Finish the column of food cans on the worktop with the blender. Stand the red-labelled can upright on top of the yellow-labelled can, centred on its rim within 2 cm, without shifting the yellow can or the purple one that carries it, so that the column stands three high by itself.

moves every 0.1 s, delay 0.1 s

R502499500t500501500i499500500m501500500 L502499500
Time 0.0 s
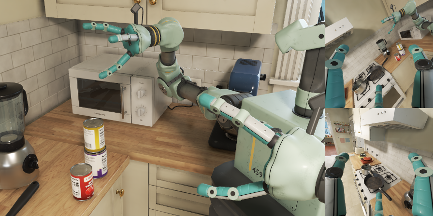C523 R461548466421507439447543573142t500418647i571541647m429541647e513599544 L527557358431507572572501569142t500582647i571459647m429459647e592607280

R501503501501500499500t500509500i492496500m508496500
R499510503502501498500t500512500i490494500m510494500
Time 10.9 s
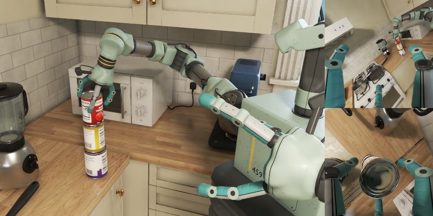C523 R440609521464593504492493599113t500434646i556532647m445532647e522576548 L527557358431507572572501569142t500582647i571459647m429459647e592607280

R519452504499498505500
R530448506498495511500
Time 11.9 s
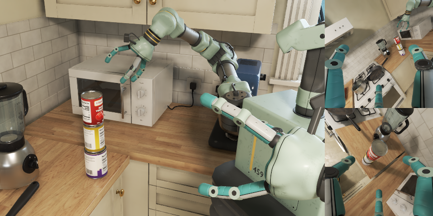C523 R468585528435576492481495598120t500432646i559534647m442534647e560576555 L527556358431507572572501569142t500582647i571459647m429459647e592607280

hold
hold
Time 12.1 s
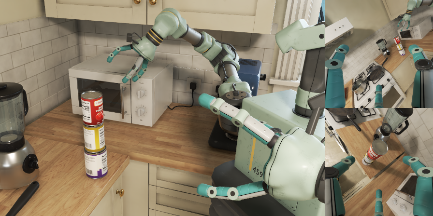C523 R469585529435576491481495598120t500432646i559534647m442534647e562577555 L526557358431507572572501569142t500582647i571459647m429459647e592607280

hold
hold
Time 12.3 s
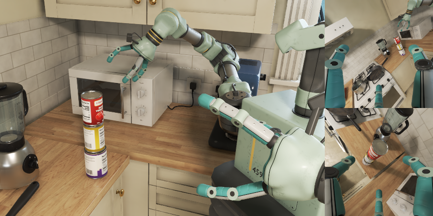C523 R469585529435576491481495598120t500432646i559534647m442534647e563577555 L527557358431507572572501569142t500582647i571459647m429459647e592607280

hold
hold
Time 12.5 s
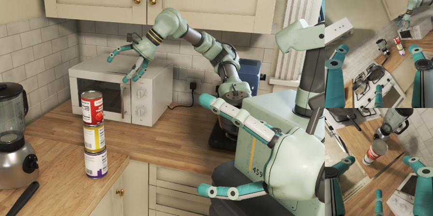C523 R469585529435576491481495598120t500432646i559534647m442534647e563577555 L527557358431507572572501569142t500582647i571459647m429459647e592607280

hold
hold
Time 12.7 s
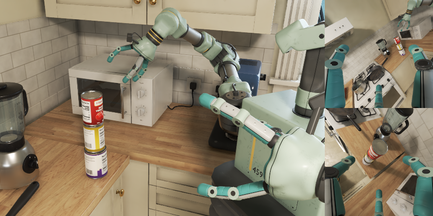C523 R469585529435576491481495598120t500432646i559534647m442534647e563577555 L527557358431507572572501569142t500582647i571459647m429459647e592607280

hold
hold
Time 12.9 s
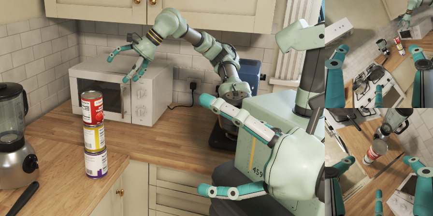C523 R469585529435576491481495598120t500432646i559534647m442534647e563577555 L527557358431507572572501569142t500582647i571459647m429459647e592607280

done
